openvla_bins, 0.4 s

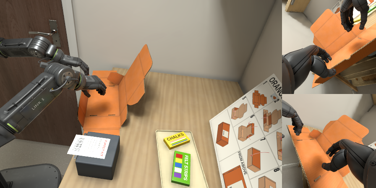R -189 -6 792, -6 60 80, 78 -48 41, 30, tips 12 18 104, 18 61 106, 4 60 106, -11 61 102, -23 63 92. L -270 -76 899, 23 75 61, -96 29 0, 30, tips 12 -18 104, 18 -60 105, 3 -60 105, -11 -61 102, -23 -63 91. Base. Camera 1442, 7 -79 -60

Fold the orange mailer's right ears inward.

106 138 115 160 147 162 94 128 128 128 128 128 128 128 128 128 128 128 128 128 128 128 128 127 128 128 128 128 93 128 128 128 128 128 128 128 128 128 128 128 128 128 128 128 128 128 128
